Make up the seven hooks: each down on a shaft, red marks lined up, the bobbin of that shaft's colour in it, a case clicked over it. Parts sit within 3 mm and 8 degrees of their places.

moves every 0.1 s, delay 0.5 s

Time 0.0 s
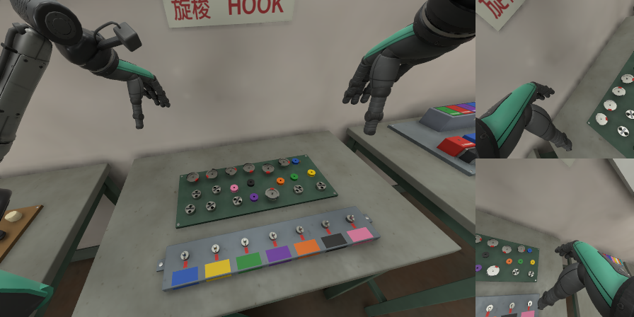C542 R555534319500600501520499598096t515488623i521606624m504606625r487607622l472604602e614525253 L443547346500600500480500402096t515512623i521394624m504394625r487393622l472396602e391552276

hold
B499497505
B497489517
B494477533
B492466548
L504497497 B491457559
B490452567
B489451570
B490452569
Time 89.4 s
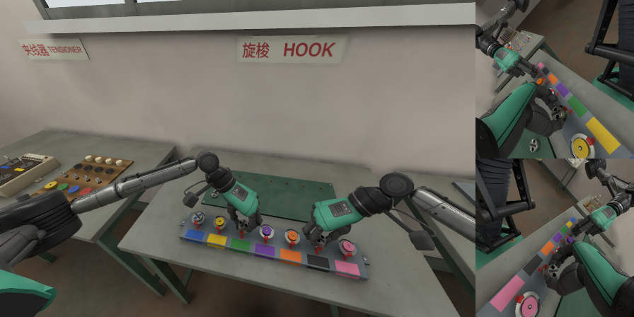C539 R555612302500600500400500498023t515528624i524565625m507566625r490542556l478541551e619565233 L502612312500600500409500541023t515473625i524435626m506434625r489457556l478458551e407567287

Rt500496500i500505500m500505500 L500499500t500504500i500495500m500495500
R500494500i500505500m500503500r500499502l500499504 L500493500t500504500i500494500m500495500r500502503l500501501
R499486500m500502500r500499506l500499503 L501486500i500496500r500502507l501502505
R491487500r500499505l501497504 L508487497m500499500r501502506l501501504
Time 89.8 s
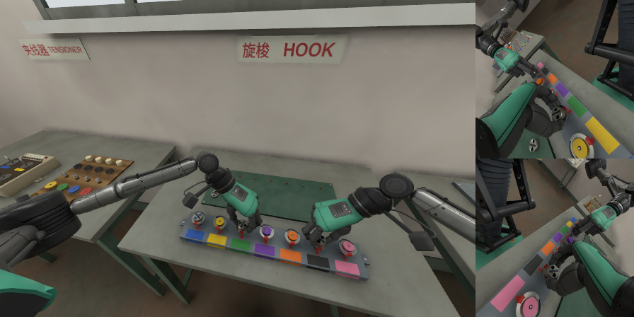C539 R555613302500600500400500498026t515526624i524566625m506567625r490542556l478541551e619565233 L502612312500600500409500541026t515475625i524434626m506433626r489457556l478458551e407567287

R482494500l501499504 L517494492r500500502l501501506
R482500501r500500502l501499504 L516500492i500501500r500500502
R489502501r500500502 L510502496r500500502l500501504
R495506500r500500502l500500502 L504506499l500500502
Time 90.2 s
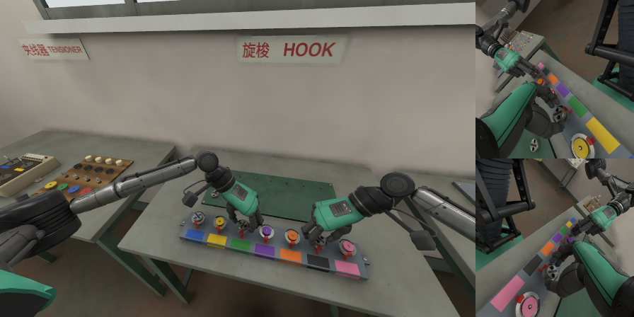C539 R555611302500600500400500498034t515522624i524571625m506572625r490541558l478541553e619565233 L502611312500600500409500541036t515478625i524428626m506428626r490459558l478459551e407567287

R499510499r500500502 L501510499r500500502
R500513499r500500502 L499513499r500500502
R500518499 L499516500t501499500
R501519500 L500516501
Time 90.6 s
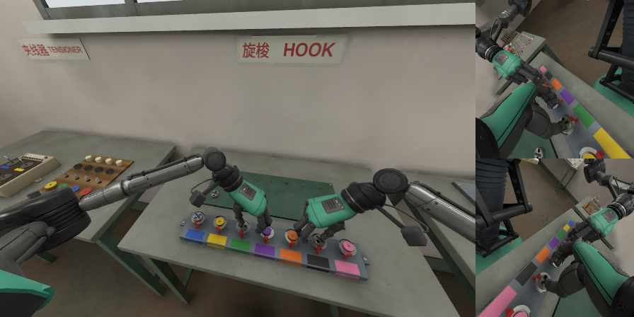C539 R549609303500600500400500498035t515522624i524572625m506572625r490540563l479539558e618566236 L507608310500600500409500541037t515479625i524428626m506427626r490460563l478461558e410567289

Rt501500501 L500516501
hold
Rt502500502 Lt503498501
R501517500t502500502 L499514501
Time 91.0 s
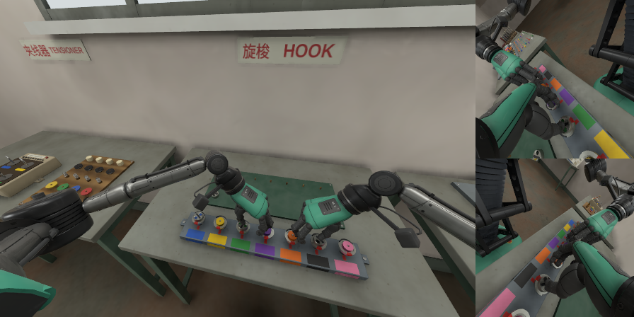C538 R549610303501600501400501498036t514521624i524572625m506572625r490540565l479539559e618567237 L508611310500600501409500541037t513480624i524428626m506427626r490460565l478461559e412568290

R501507500t502500502 L499504501t503498501
R502495501 L500492502t504498501e495495501
R508490507499505503500t503500501 L499487512498496498500
R515489513500512503500 L495487525499492498500t501500500
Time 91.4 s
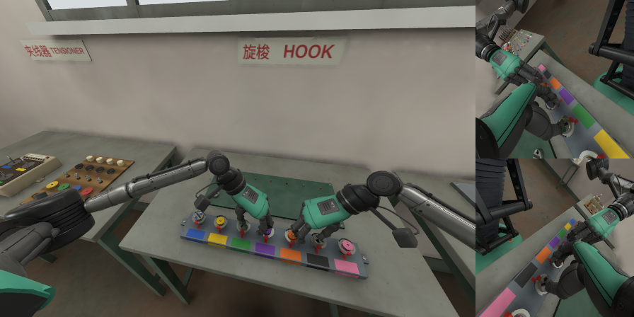C538 R549611304503600502400503498036t514521623i524572625m506572625r490540566l479539559e618567238 L508611311499600502409498541037t513480624i524428626m506427626r490460566l478461559e412569291

R523494520500519502500t500500499 L491493540500488499500t499501500
R530498527500524501500t499500499 L490498553500484499500t498501500
R535500532500527500500 L490505560500482499500
R536501533500528500500 L489513562500481500500
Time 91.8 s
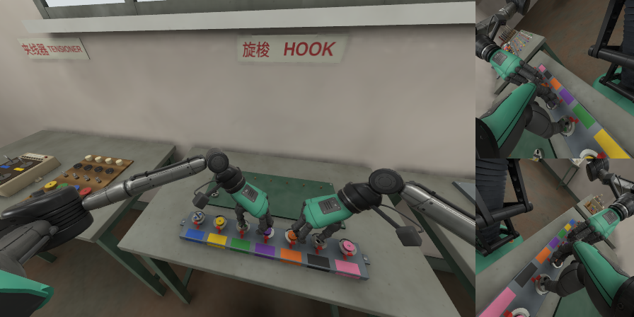C539 R549608302502600500400502498036t515521625i524572625m506572625r490540566l479539559e617566236 L508608310499600500409499540035t516478625i524428626m506427626r490460566l478461559e411567289

R534509531500527500500e503495498 L489516559500482500500
R532518529500526499500 L489515555501483500500
R526520523501521499500 L492512545501486500500
R518516516501515499500 L495508533501490500500
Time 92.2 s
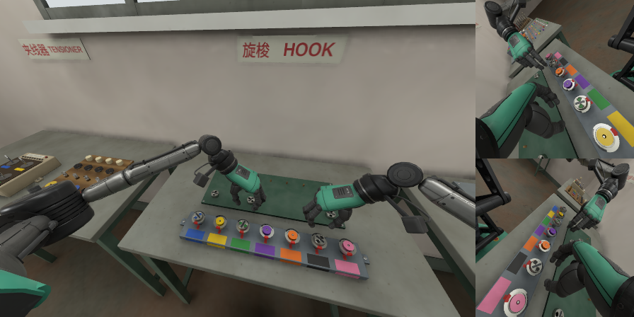C539 R559606313500600500404500527036t516522624i524572625m506572625r490540566l479539559e619564235 L504606329500600500402500522035t516478625i524428626m506427626r490460566l478461559e412565291

R509509509501508500500 L497505518501494500500
R503503503
hold
hold
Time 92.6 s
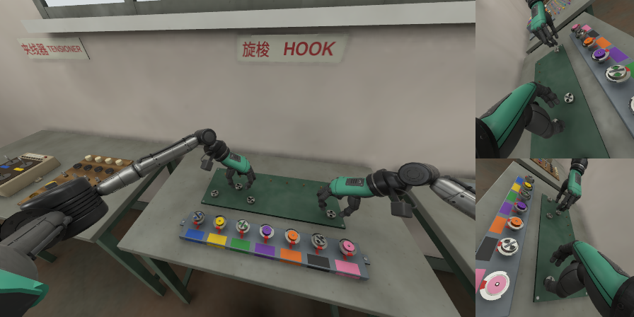C539 R573611325500600499421500562036t515522624i524572625m506572625r490540566l479539559e620562233 L499613352500600499400500496036t515478625i524428626m506427626r490460566l478461559e417566294

hold
hold
hold
R499516500 L501516500e502502500
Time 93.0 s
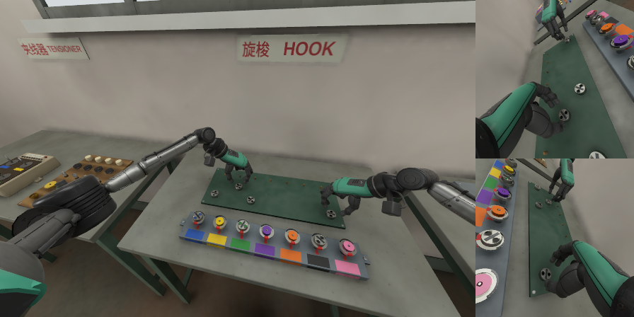C539 R577614329499600500428499569036t515522624i524572625m506572625r490540566l479539559e620564233 L498614359501600499401501489036t515478625i524428626m506427626r490460566l478461559e421566295

R499529500 L501530500
R499524499499500500500 L501525499
R500508500
hold
R500500499 L499499500
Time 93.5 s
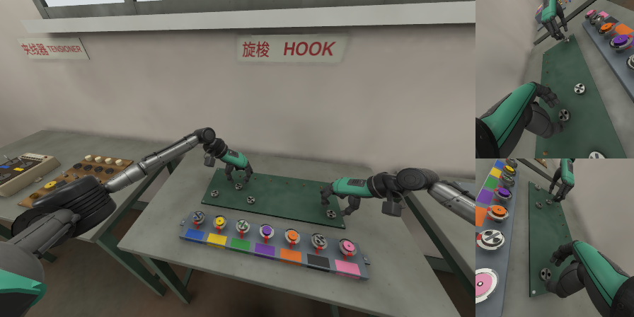C539 R577615329500600501428499569036t515522624i524572625m506572625r490540566l479539559e620564233 L498615359501600500401501489036t515478625i524428626m506427626r490460566l478461559e420566295

Rt500503500i500497500m500498500 Lt500495500i500504500m500504500
R500500500500499500500t500508500i500492500m500492500 L500500500500501500500t500490500i500510500m500509500
R500500500500498500500t500512500i500488500m500489500 L500500500500502500500t500488500i500512500m500513500
Rt500506500i500494500m500495500 L500499500500502500500t500495499i499503499m500503499
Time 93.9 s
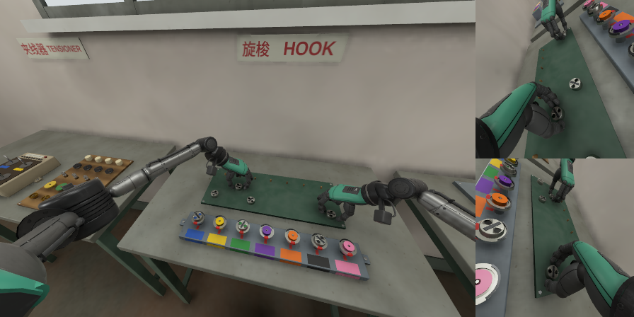C539 R576623329500600500428500569036t515522624i524572625m506572625r490540566l479539559e618566233 L498623359500600500401500489036t515478625i524428626m506427626r490460566l478461559e422568294

Rt500504499i499501500m500500499l500500499 Lt501490496i499503498m500502497r500500498l501500498
R500500500t500509497i499500499m500498498r500500497l501500497 Lt502484495i499504498m500503497r500500497
R500498500t501512496i499497498m500496497 L500498500t501486496m500505498l501500497
R500486500t500510497m499494498r500500497l501501497 L500486500i499507498m500507498r500500497
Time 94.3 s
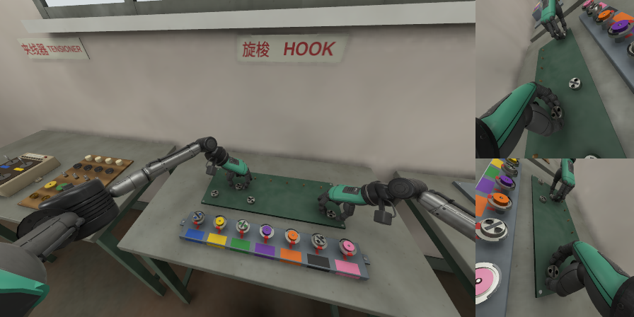C539 R576623329500600500427500568026t516526624i524567625m506568625r490540566l479539559e618567234 L498623359501600500400500490025t515473625i524434626m506433626r490460566l478461559e422568295

R500475499501499500500t500511497i499493498m499491497r500500497l501501497 L500475498r500500497l501500498
R500474493502495501500t500509498i499494499m500492498 L503475488501503498500l500500498
R499481484503490503500t500507499i499495500m500494499r500500497l500500498 L507483476502507496500r500500497l500500498
R499481476505485504500t500508498i499496499r500500497l500500498 L512486463503511494500
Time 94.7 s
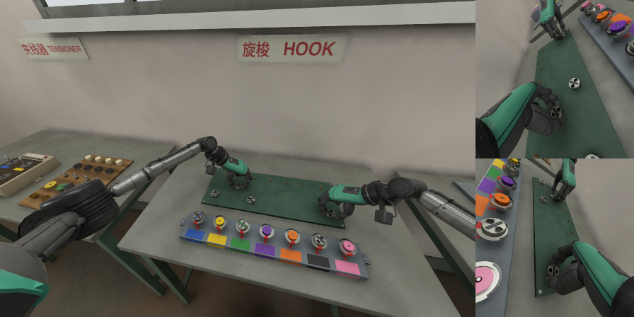C539 R576623329500600500427500568024t516528624i524566625m507568625r490540564l479539558e618567234 L498623359500600500400500491023t515471624i524434626m506433625r490460564l479461558e422568295

R499479470507481505500t500510498l500500498 L515485454504513493500r500499497l500499498
R499486467508479505500t501512497m500494498r500501498l500501498 L516484449504514492500
R499495467508478505500t501513497i500496499 L516485448504514492500e482501488
R499500468509478504500i500495499m500493497 L516491449504514492500r500499499l500499498
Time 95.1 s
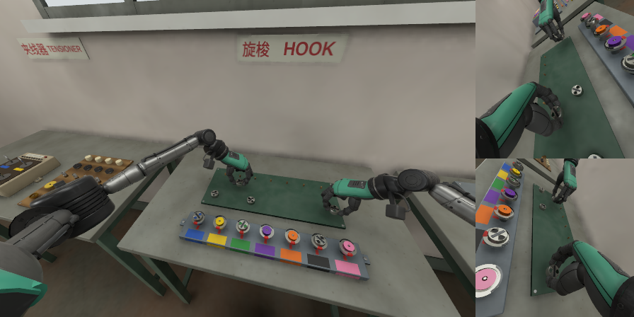C539 R576614327499600502423498564023t515528624i524565625m506567625r490540561l479540554e620564233 L499614356502600501400502494023t515471624i524434625m507433625r490460561l479461555e420566295

R499501468509479504500r499501499l500501499 L516497449505514492500
R498501469509480503500i499495499 L515501451505513492500
R498500471509481502500r500501499 L514501455505512493500r499499499
R499501477507485502500 L511504464504510495500
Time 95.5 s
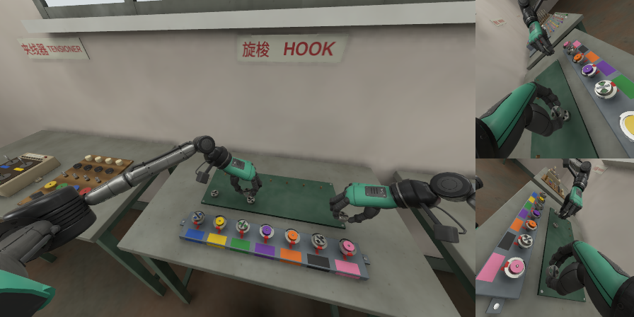C539 R576608315491599511409487540023t515528624i523565625m506567625r490540558l479541552e624559223 L506608337513599506402512513023t515471624i524434625m507433625r490459558l479460553e412568290

R500502484505490502500r500502499 L508506475503507497500
R500502492502495501500t500511497i499496499m500494498 L504505488502504498500
R500501498t500509498i499497499m500495498
hold
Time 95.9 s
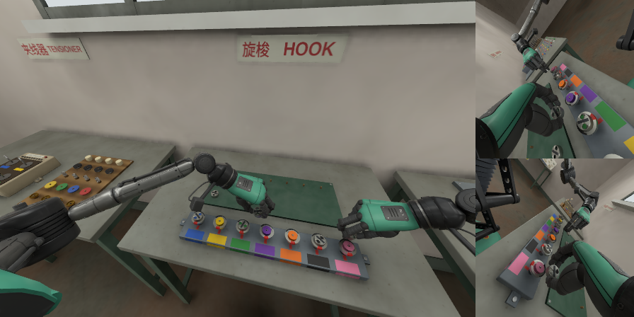C539 R575608302481596520403479509023t515528624i524565625m506567625r490541557l478542551e626554214 L513606316526596510408521533023t515471624i524434625m507433625r490458557l478459551e406570284

L500499500499500500500
L500499500
hold
hold
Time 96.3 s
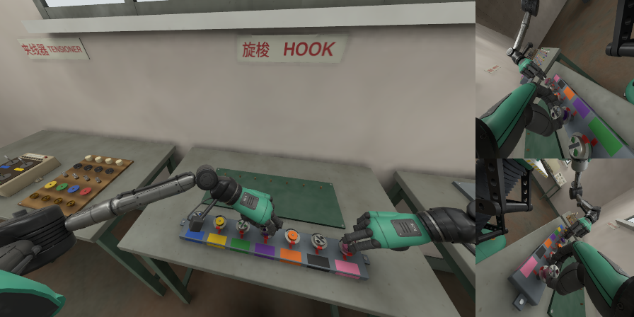C539 R575608296477594523403477496023t515528624i524565625m506567625r490543556l478542551e627550211 L517608307531594512412523542023t515471624i524434625m507433625r490458556l478459551e405572282

R499505500 L500505500
R498509500 L501509500
R497508502499499499500 L504508501500500501500
R496503505498499498500 L506503502499500503500
R495500505493500493500 L507500502497500510500
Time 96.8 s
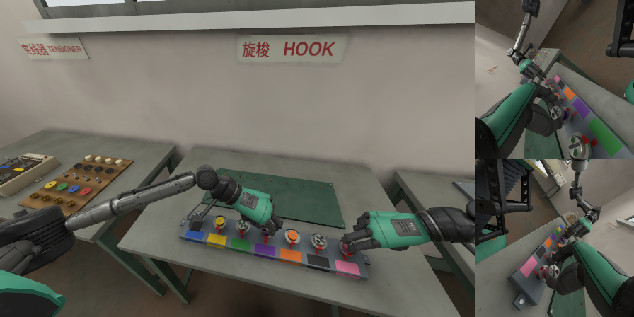C539 R575608296477595523403477496023t515528624i523565625m506567625r490543556l478542551e627551211 L517608307531594511412523542023t515471624i524434625m507433625r490458556l478459551e406572282

R496500504488500488500 L506500502494499516500
R497501504485500485500e495511526 L505500502493499519500t502487497r500499499
R498502503486500486500 L504502502493500519500
R499501502491500491500 L502501501496500512500
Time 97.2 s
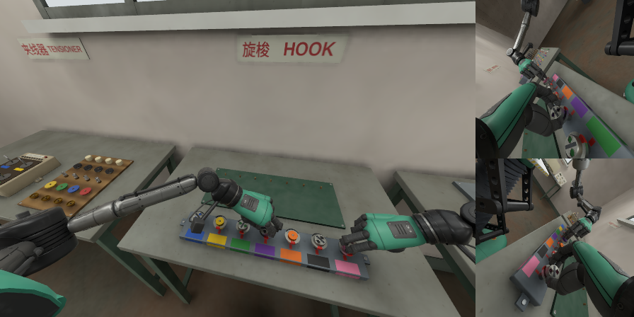C539 R574611297477595522403478495023t515528624i523565625m506567625r490543556l478542551e627553212 L517611308530595511412523542023t515471624i524434625m507433625r490458556l478459551e407573282

L500500499499500505500
hold
R499499499500500499500 L500499499
hold
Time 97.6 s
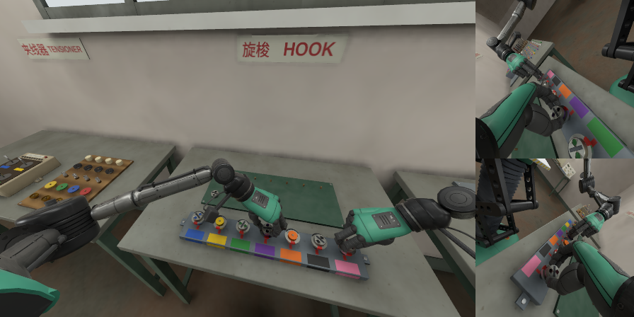C539 R573612298492599508400492497023t515528624i523565625m506567625r490543556l478542551e625558219 L519612308511599504409509540023t515471624i524434625m507433625r490458556l478459551e415572289

hold
hold
hold
hold
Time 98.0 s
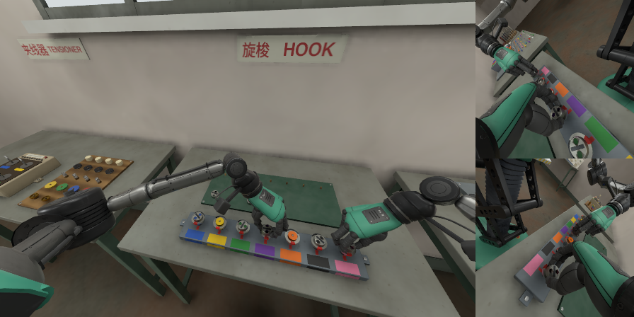C539 R573612298500600500400500498023t515528624i523565625m506567625r490543556l478542551e624560224 L519612308500600500409500541023t516472625i524434625m507433625r490457556l478459551e420571292

L501500499
hold
hold
hold
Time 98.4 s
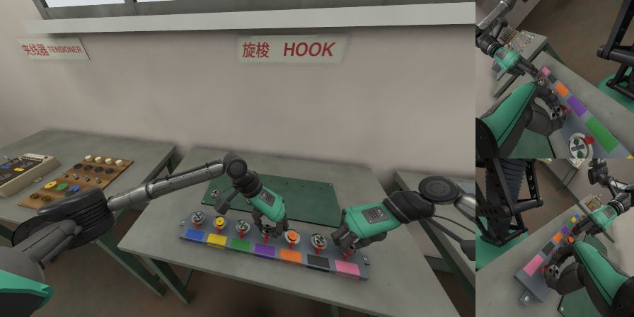C539 R573612298501600500400501498023t515528624i523565625m506567625r490543556l478542551e624560224 L519612308500600500409500541023t516472625i524434625m507433625r490457556l478459551e420571292

R500500499t500505499i500499500m500497499 L499500500t501493498i499503499m500503499
R501501499t501500500i500499500m500499500 Lt499500500i500501500m500501500
Rt500499500i500501500m500501500 L499500500t500501500i500499500m500499500
Rt500498500i500502500m500502500 Lt500501500i500498500m500498500
Rt500498500i500503500m500503500 Lt500501500i500497500m500497500
R500499499t500497500i500503500m500503500 L500499500t500502500i500497500m500497500
